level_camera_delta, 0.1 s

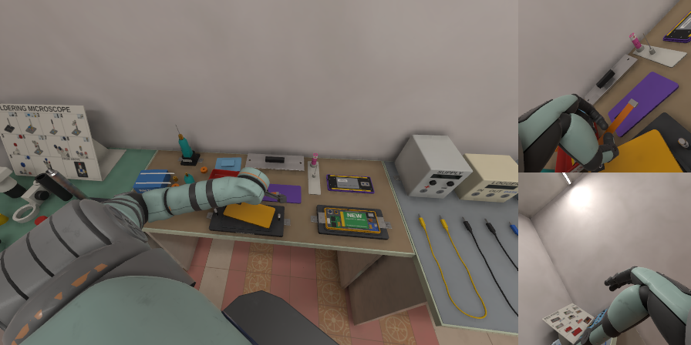R 473 499 -107, 55 -8 83, 76 -36 -54, 81, tips 13 -10 103, 18 89 104, 3 90 105. L -23 569 393, 0 100 0, -5 0 -100, 1, tips 14 -28 90, 15 -48 92, 6 -36 56. Base. Head 37 45. Camera 659, -4 76 65, 100 5 0

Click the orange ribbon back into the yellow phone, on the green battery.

R500500500500500500500 L549496487500503500499t501497499i501504498m500500500 B500500500 E499500
